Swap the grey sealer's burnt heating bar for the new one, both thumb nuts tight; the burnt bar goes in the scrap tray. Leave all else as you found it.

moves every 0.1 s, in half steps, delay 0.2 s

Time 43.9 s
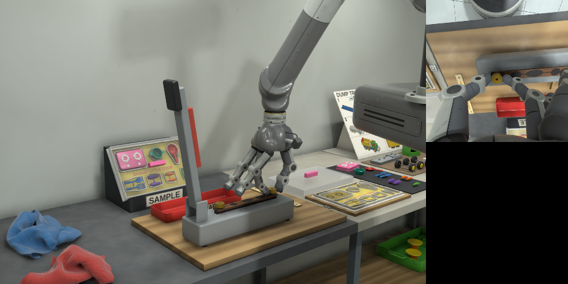C513 R541606578500600500416500445021t500476676i530624657m500521678r470621660e592454560

R502500500500408500500t500508497i500492506m500486495r500493506
R502498502498396500500t500509497i500492506r500495503e555532525
R500498502500392500500i500492505r500498501
R500500500500392502500i500492505r500497502
R500498500500394500500i500492505m500486495r500493504e546534519
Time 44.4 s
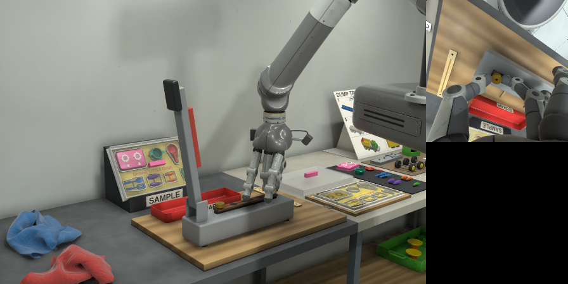C513 R541606578500600500486500401019t500478675i530612667m500520677r470609669e603461565

R500498500500394500500i500493504
R500500500500394500500i500493504
R500500500500396500500i500493504r500495502e537536512
R500500500500398502500i500494503r500495502
R500498500500398502500i500494503r500495502e536538510
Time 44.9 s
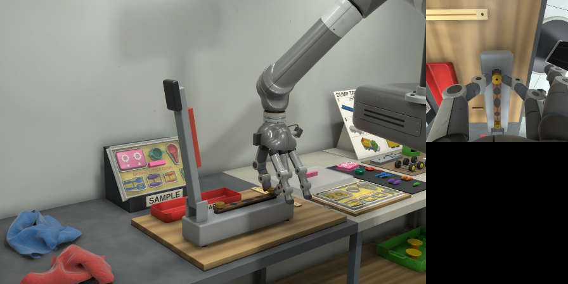C513 R541606578501600500571500430019t500477675i530602672m500520677r470602673e614471569

R500500500500398500500r500495502
R500500500500400500500
R500498500500400500500e527534505
R500500500500398500500
R500500500500398500500e525538504
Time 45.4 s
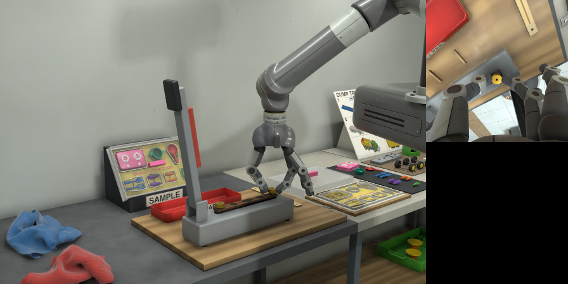C513 R541606578500600500595500530019t500477675i530595676m500519677r470595676e622481571

R500500498500398500500
R500500500498398500500e523536502
R500500500500400500500
R500500500500402500500e522534500
R502500498500402500500
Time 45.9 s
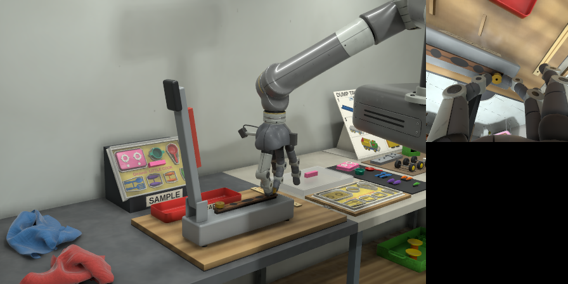C513 R541606578500600500537500593018t500477675i530595676m500519677r470595676e628490572

R500500498500402500500e518532499
R500500500500402500500
R500500500500404500500e514534500
R500500500500408500500
R502500500500442500500
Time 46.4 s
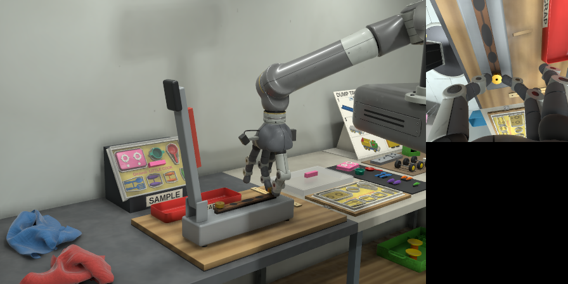C513 R541606578500600500446500584019t500477675i530595676m500519677r470595676e632500572

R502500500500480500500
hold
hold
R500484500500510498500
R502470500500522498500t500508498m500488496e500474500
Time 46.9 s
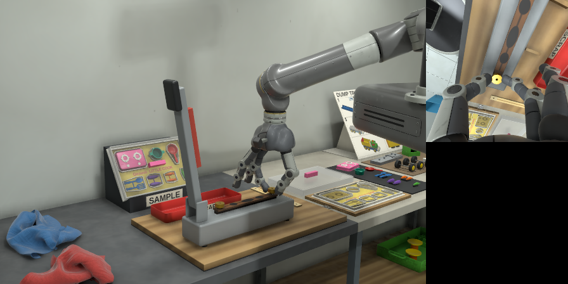C513 R541606578500600500420500560019t500477675i530595676m500519677r470595676e633502572

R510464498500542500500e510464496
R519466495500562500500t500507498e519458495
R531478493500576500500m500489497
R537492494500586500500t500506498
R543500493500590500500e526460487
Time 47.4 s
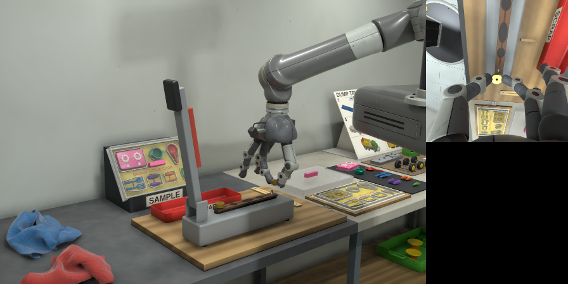C513 R544598577500600500449500586018t500478675i530595676m500519678r470595676e636491571

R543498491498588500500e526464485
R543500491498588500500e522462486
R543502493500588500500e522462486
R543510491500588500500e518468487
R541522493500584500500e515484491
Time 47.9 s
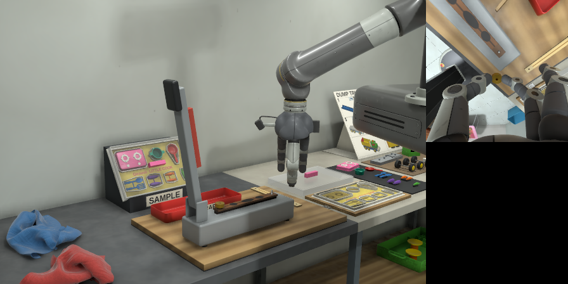C513 R557598575500600500539500592018t500478675i530595676m500519678r470595676e643480567

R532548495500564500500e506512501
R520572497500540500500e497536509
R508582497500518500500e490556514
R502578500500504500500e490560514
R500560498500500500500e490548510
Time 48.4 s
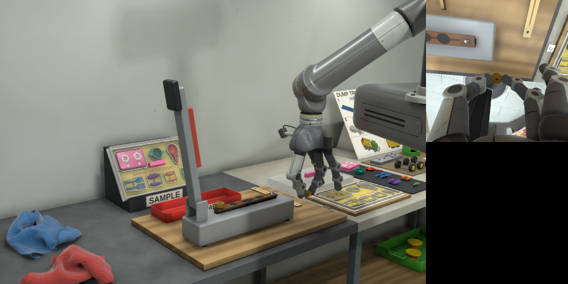C513 R565611573500600500580500561018t500478675i530595676m500519678r470595676e644485568

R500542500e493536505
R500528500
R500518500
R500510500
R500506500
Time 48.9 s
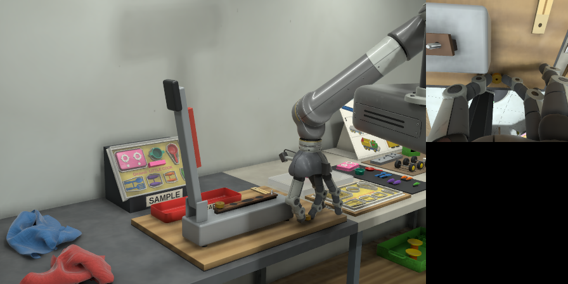C513 R564625573500600500580500560018t500478675i530595676m500519678r470595676e642494569

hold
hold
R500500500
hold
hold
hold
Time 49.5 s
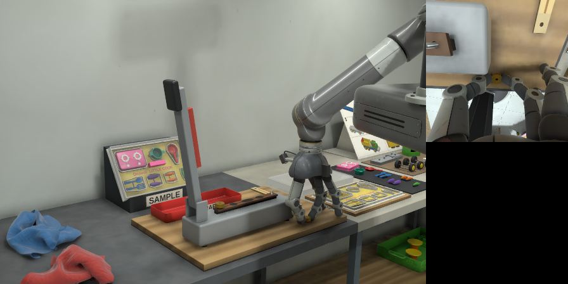C513 R565625573500600500580500560018t500477675i530595676m500519678r470595676e642494569

Rt500504499m500494498
Rt500501500m500499500
Rt500499500m500501500
Rt500497500m500502500
Rt500496500m500504500
Rt500494500i500505498m500507500r500505497
Rt500494500i500517491m500507500r500517491
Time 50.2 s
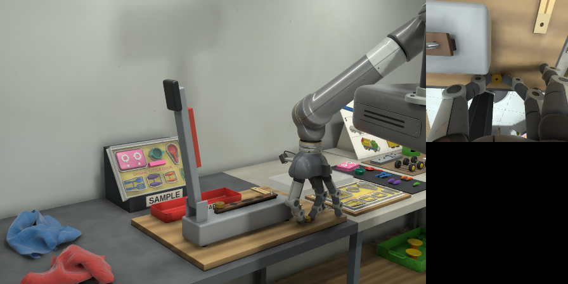C513 R564625573500600500580500560023t500475675i530595676m500521678r470595676e642494569

Rt500494500i500520489m500506500r500520488
Rt500495500i500518488m500505500r500517490
Ri500513490r500513491
R500496500t500499500i500510491m500499500r500511492
R500482500t500504500i500504496m500493499r500504496
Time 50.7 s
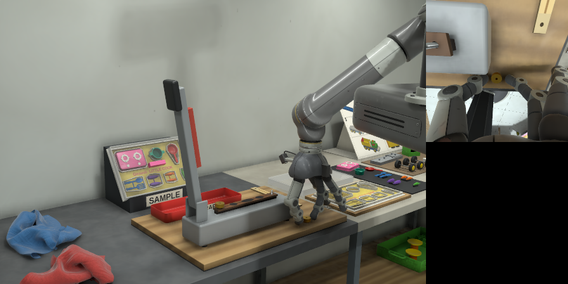C513 R565625573500600500580500560037t500468675i530618663m500529678r470618663e642494569

R500460500t500508498i500494505m500488497r500496503
R500438500t500501500i500502498m500500501r500502498e510454490
R498422500500502500500t500500501i500504497m500504501e514446487
R498416498500504500500r500505496e509434484
R485422494500514500500e490434488
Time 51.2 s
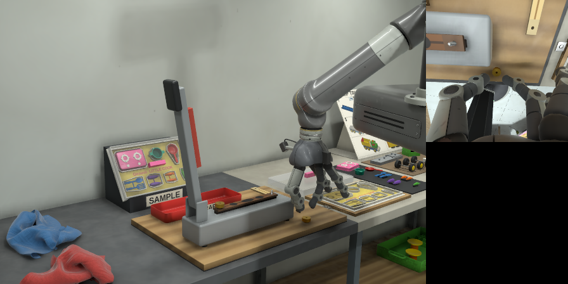C513 R564612573500600500580500560030t500471675i530622659m500525678r470622659e644484567

R457438483498538500500e461444497
R431458475498560500500e432458508
R418482471498574498500e407466512
R413498468500580498500e396476512
R411502467500582500500e395482506
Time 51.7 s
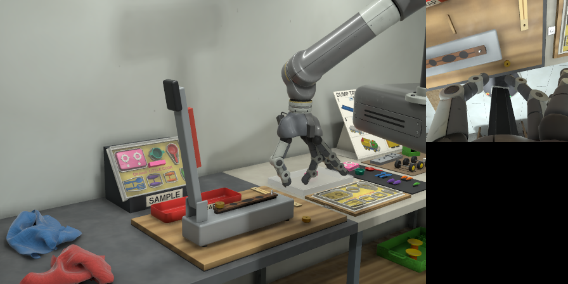C513 R551597568500600500598500521033t500471676i530625657m500527678r470625657e631469567

R409502465500584500500e394482500
R409502465500584500500e393484494
R409502465500584500500e394484486
R409502467500584502500e397486479
R413500468500582502500e406488475
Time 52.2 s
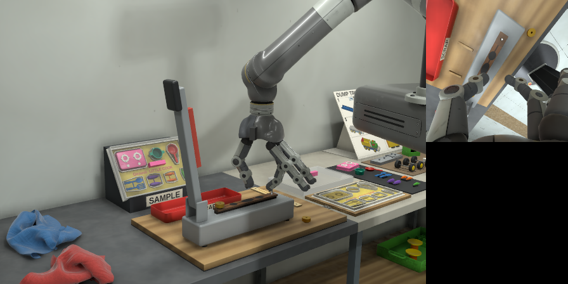C513 R523598558500600500577499437033t500471676i530625657m500527678r470625657e600465566

R424500470500572500500e416492474
R439500476500558500500e431496475
R457500483500542500500e454496481
R474500490500526500500e474498488
R489500496e489500496
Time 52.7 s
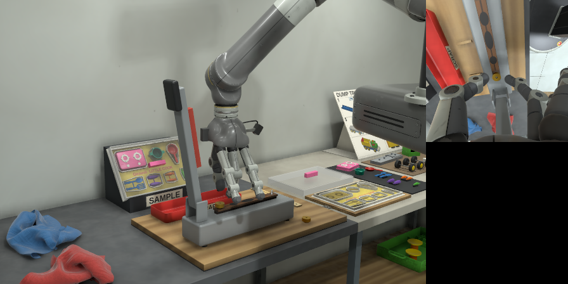C513 R506598551501600500531499405033t500471676i530625657m500527678r470625657e579462560

Re500498500
hold
hold
R500510500500506500500
R500520500502514500500
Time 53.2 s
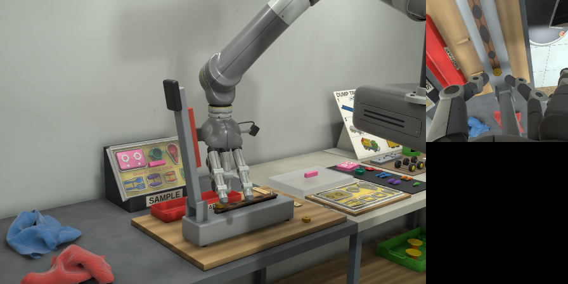C513 R505598551500600500529500404033t500471676i530625657m500527678r470625657e577463559

R502530500502520502500
R502534500500522502500
R502530500500518500500
R502522500500514500500
R502512500
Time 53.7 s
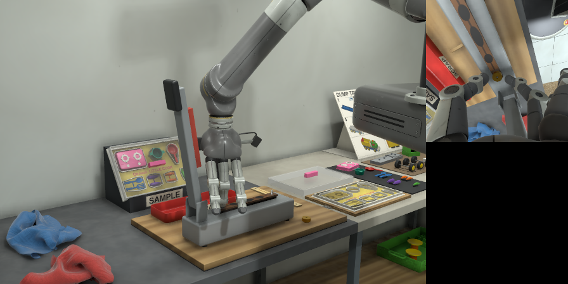C513 R505606551500600500512500401033t500471676i530625657m500527678r470625657e573465558

R500502500
hold
hold
Rt500505500m500496500
Rt500506500m500490500
Rt500506500m500490500
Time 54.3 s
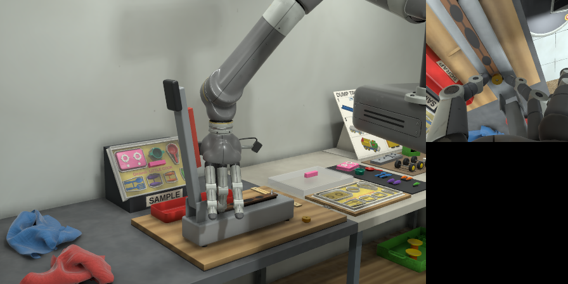C513 R505607551500600500509500400032t500471676i530625657m500526678r470625657e572466558

Rt500506500m500495500
Rt500506500m500501500
Rt500506498i500498502m500490497r500498501
Rt500511495i500493506m500479492r500495504
Rt500516493i500493506m500471487r500493506
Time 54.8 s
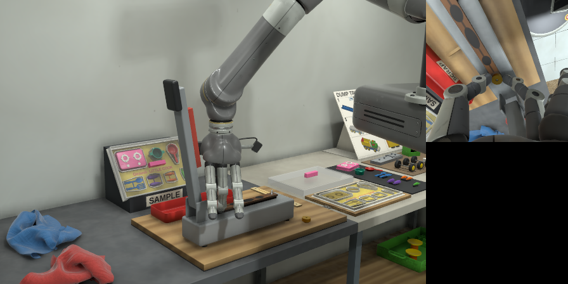C513 R505607551500600500509500400020t500478677i530625657m500522679r470624657e572466558

R500500500500492500500i500492506r500492506
R500500500500454500500t500515494i500492506m500476490r500492506e519520517
R500498500500414500500t500509496i500492506m500484494r500492506
R500500500500396500500t500508497i500492505m500486495r500492505
R498500498500394500500t500510497i500492505m500483494r500492505e531538525
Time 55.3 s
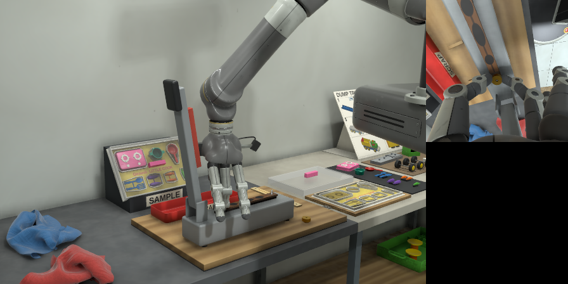C513 R505607551500600500543500409018t500478676i530613666m500519678r470613666e576470561

R500498500500396500500t500512496i500492505m500480493r500492505
R500500500500404500500t500515494i500492505m500476490r500492505
R500500498500438502500t500517493i500492505m500474489r500492505
Rt500518493i500494503m500473488r500493503
R500500500500498500500t500516494m500475489
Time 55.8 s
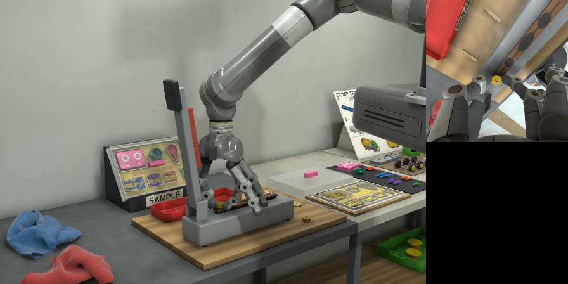C513 R505607551500600500597500475018t500478676i530601674m500519678r470601674e582478566

Rt500518493m500473488r500497501
Ri500498501r500498501
Rt500514495m500478491
R500498500500502502500t500505498i500499500m500491497r500499500e507504503
R500496500500504502500t500499500i500501499m500501500r500501499
R500494500500510500500t500498500m500502500
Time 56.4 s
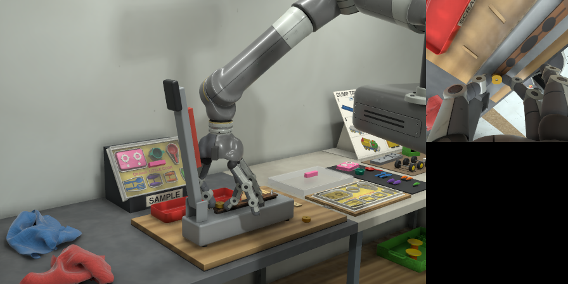C513 R505607551500600500597500474019t500478676i530596676m500519678r470595676e583479566

R500494500500520500500t500497500m500503500
R500496500500550500500t500496500m500504500
R500498500500582500500e479468483
R500498500502596500500t500498500i500512494r500512494
R500500500500598500500i500520488r500519489e472468478
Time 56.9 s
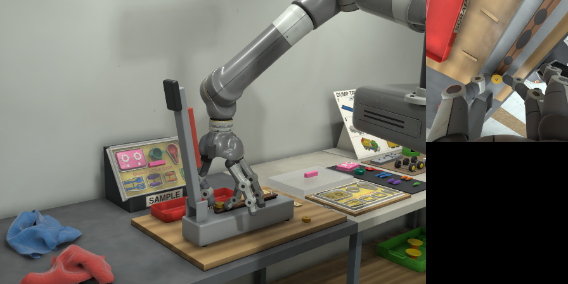C513 R505606551500600500585500447027t500474676i530597675m500524679r470596675e580474564

R500498498500598500500i500519488r500517490
R502498500500594500500i500514489m500500499r500514490e474470476
R500500500500560500500i500510492r500511492
R500500500500522500500r500509493
Ri500504497
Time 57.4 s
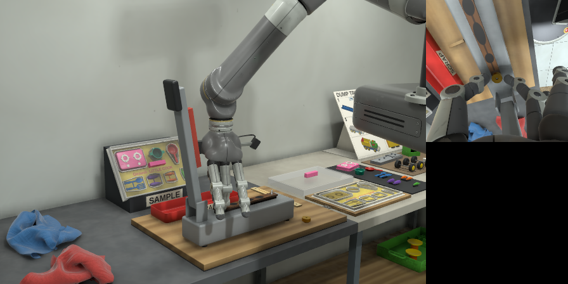C513 R505606551499600500508500400029t500472676i530620660m500525678r470619661e573466558

hold
Rt500504500m500497500
R500500500500494500500t500506500m500495500r500501499
R500500500500488500500
R500500500500484500500t500502499m500498499
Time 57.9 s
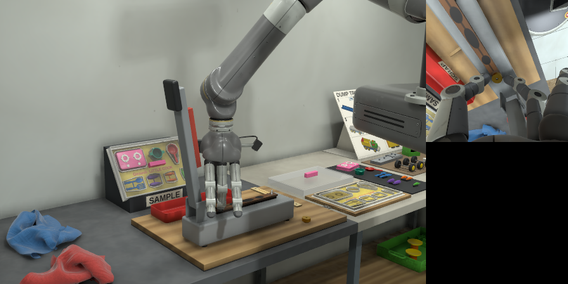C513 R505606551500600500510500400022t500476676i530625657m500522678r470624657e573465558

R500500500500478500500t500504498i500498501m500494498r500497503
R502500500500450500500t500508497i500494505m500488496r500493506
R502500500500416500500t500509497i500493506m500486495e526530524
R502500500500400500500i500492506r500492506
R500500502500398500500t500509497i500492506r500492506e531540525
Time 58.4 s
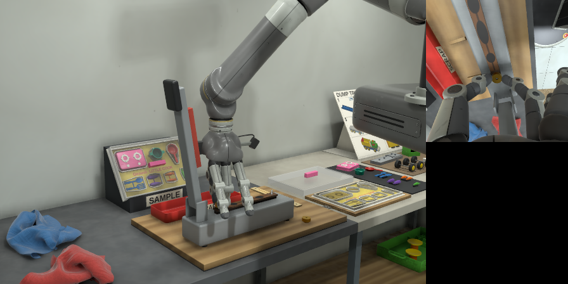C513 R505606551500600500549500413018t500478675i530620661m500520677r470619662e577469562

R500500500500398500500i500492506r500492506
R500500500500398500500t500509497i500492505r500492505
R500500500500398500500i500492505r500492505e525538518
R500500500500402500500i500492505r500492505
R500500502500438500500i500492505r500492505
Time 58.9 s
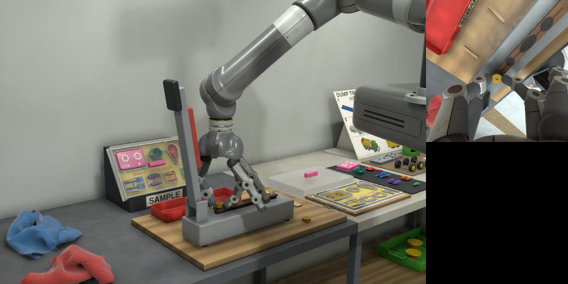C513 R505606551500600500600500493018t500478675i530607670m500520677r470607670e584480567

R500500500500480500500
R500500500500498500500
hold
Rt500507498m500490497r500499500
R500500500500504500500t500503499m500496499
R500500500500514500500t500499500i500501500m500501500r500501500
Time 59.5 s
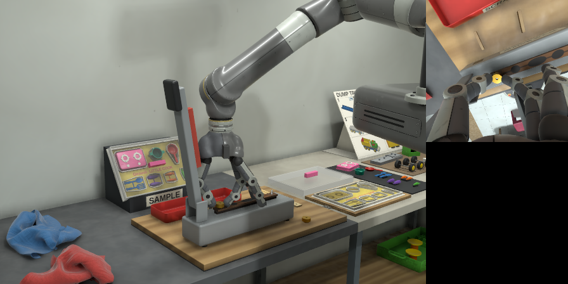C513 R505606551500600500598500521018t500478675i530599675m500520677r470600675e586483568

R502500500500548500500t500498500m500502500e493488495
R502500500500582500500t500497500m500503500
R500500500500598500500i500499500e479466485
R500500500500602500500m500501500
R500500500500604500500t500499500i500506496m500501500r500505496e472462478
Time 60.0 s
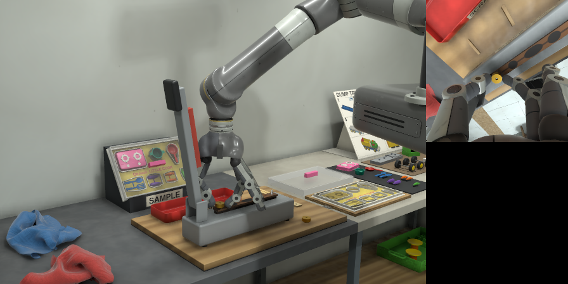C513 R505606551500600500597500476024t500475676i530601675m500523678r470601675e583477566

R500498500500606500500t500498500i500513492r500510493
R500498500500608500500i500519487m500501500r500513492e469464475
R500498500500606498500i500517488m500501500r500516489
R502500500500574498500i500512490r500514490
R500500500500528500500i500507494r500506495
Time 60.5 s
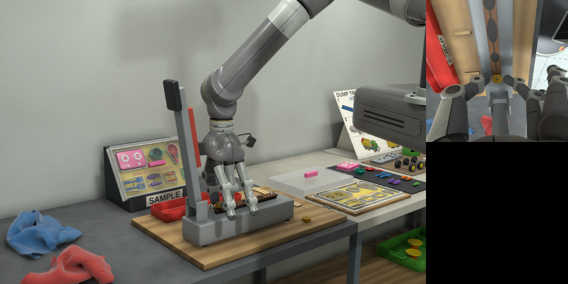C513 R505606551500600500520500402027t500473676i530617663m500524678r470615665e574467559

R500500500500504500500r500505496
Rr500504496
Rt500501500i500501499m500499500
R500500500500494500500t500504500i500501499m500496500
R502498500500490500500
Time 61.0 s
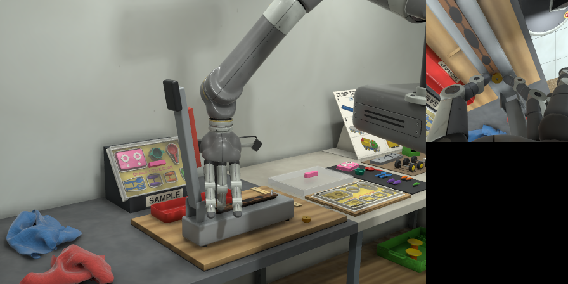C513 R505606551500600500507500400028t500473676i530624658m500524678r470622660e573465558

R502498502500486500500t500504500m500496500
R500500500500482500500i500499501m500497499r500504496
R500502500500456500500t500505498i500495505m500491497r500502499e517520515
R500500500500422500500t500508497i500493506m500486495r500497502
R502500500500402500500t500509497i500493506r500494505
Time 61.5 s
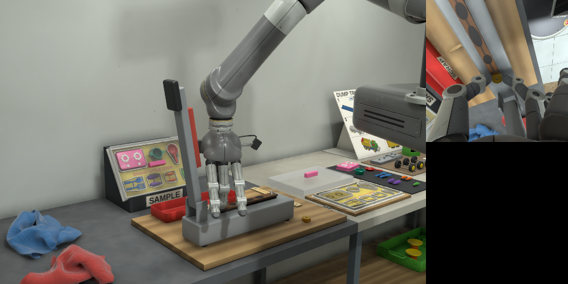C513 R505606551500600500529500404020t500477676i530623658m500520678r470620661e575468560

R500500500500398500500i500492506m500487495r500492506e531538525
R500500500500398500500t500509497i500492506r500492506
R500500500500398502500i500492506r500493505
R500500500500398502500i500492505e528540520
R500500500500400500500i500492505r500501499
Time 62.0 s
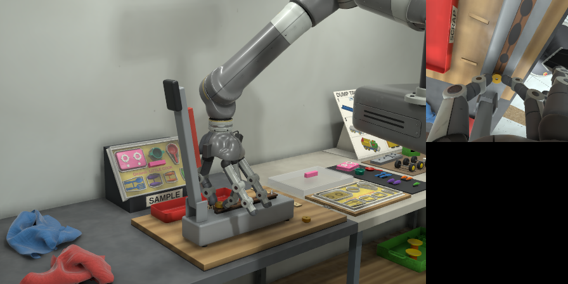C513 R505606551500600500592500460018t500478675i530613667m500519677r470609670e583477566

R500500500500430500500
R500500500500472500500i500494503r500502499
hold
Ri500496502
Rt500508497i500496502m500488496
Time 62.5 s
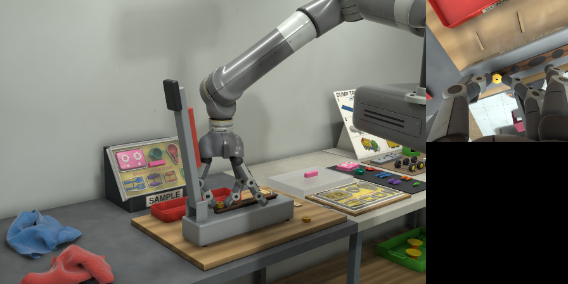C513 R505606551500600500598500521018t500478675i530602673m500519677r470605673e586483568

R500500500500504500500t500503499i500499500m500495498r500501500
R500500500500510500500t500499500i500502499m500501500r500499501
R500500500500538500500t500498500m500502500e495490497
R502500500500576500500t500497500m500502500
R502500500500598500500m500502500e479466485
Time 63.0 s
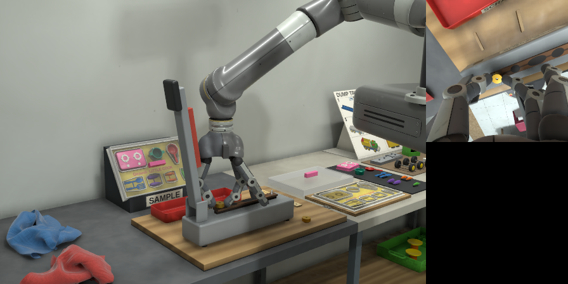C513 R505606551500600500600500507021t500477675i530601674m500521678r470606672e585482568

R500500500500602500500
R500498500500602500500t500499500i500503499r500502499
R500498500500604500500t500499500i500512492m500501500r500511493e472464478
R500500500500608498500t500499500i500515490m500501500r500509493
R500500500500608498500t500499500i500516488m500501500r500513489
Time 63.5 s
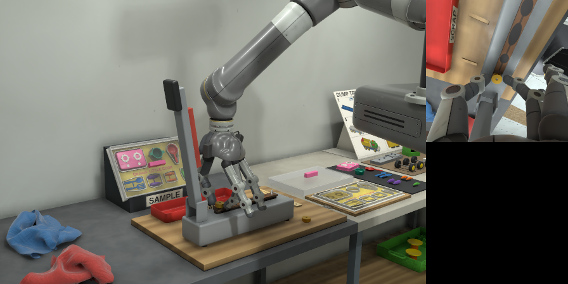C513 R505606551499600500569501428025t500475675i530604672m500523678r470607671e578471563

R498498500500582500500i500512491m500501500e478474479
R500498500500538500500i500508494r500511491
Rt500499500r500507494
Ri500501499r500505496
Ri500502498r500505496
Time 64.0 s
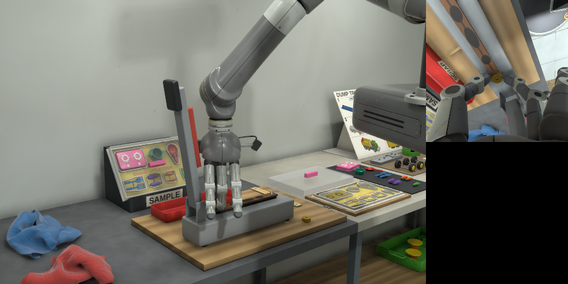C513 R505606551500600500506500400027t500474675i530624658m500524678r470617664e573466559

R500500500500496500500t500504500i500502498m500496500r500508493
R500500500500490500500
R500500500500486500500m500496500
R500500500500484500500t500501500m500499500r500502498
R500500500500462500500t500503499i500501499m500494498r500500499
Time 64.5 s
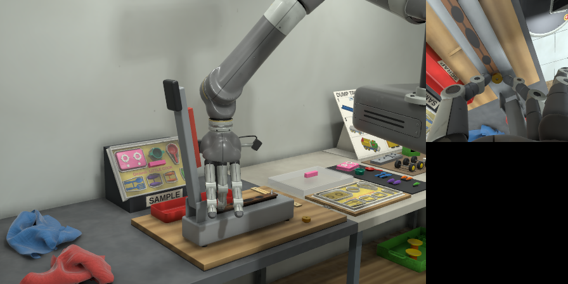C513 R505606551500600500512500401022t500476675i530622659m500522678r470623659e574467559

R500500500500428500500t500506498i500497502m500489496r500497503
R502500500500406500500t500508497i500493505m500486495r500493505e531534525
R500500500500398502500i500492506r500493506
R500500502500398502500t500508498i500495504r500492506
R500500500500398500500i500498501r500492505e528538522
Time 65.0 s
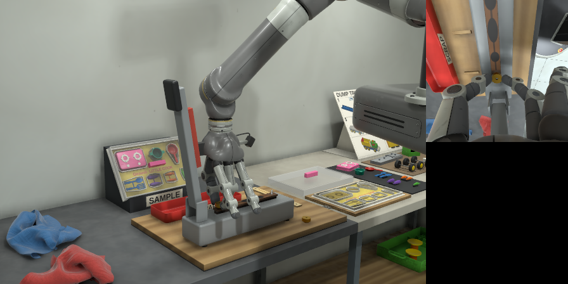C513 R505606551500600500566500425019t500477675i530613667m500519677r470616664e580473564

R500500500500398500500r500493505
R500500500500398500500r500494504e523540516
R500500500500422500500t500508497i500502498r500494504
R500500500500464500500r500498501
hold
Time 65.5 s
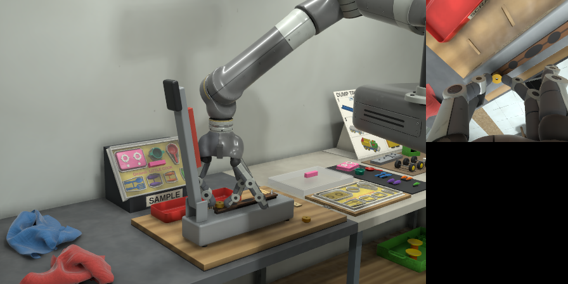C513 R505606551500600500599500512018t500478675i530604673m500519677r470606671e586483569

Rr500500499
Rr500498501
R500500500500502500500t500504499i500503498m500493498r500499501
R500500500500506500500t500501500i500501500m500499500r500501500
R500500500500532500500t500498500m500501500
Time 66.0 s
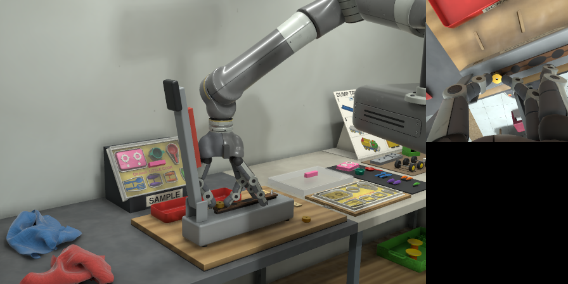C513 R505606551500600500598500520018t500478675i530602674m500520677r470604673e586483569

R500500500500570500500t500497500m500503500e484478491
R502500500500594500500
R500500500500602500500r500501499
R500500500500604500500t500499500i500504498r500504498e472464480
R500498500500606500500t500499500i500511493m500501500r500510493
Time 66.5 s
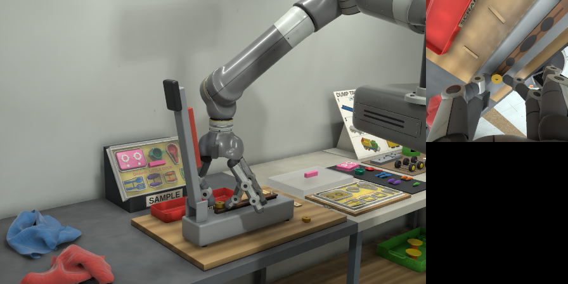C513 R505606551500600500590500455025t500475675i530603674m500523678r470604672e582476565

R502498500500606500500t500499500i500511493r500512492e472464476
R500498500500606500500t500498500i500514489m500502500r500513490
R500500500500590500500i500510492r500510492
R500500500500548500500i500509492r500507494
Ri500507494r500504496
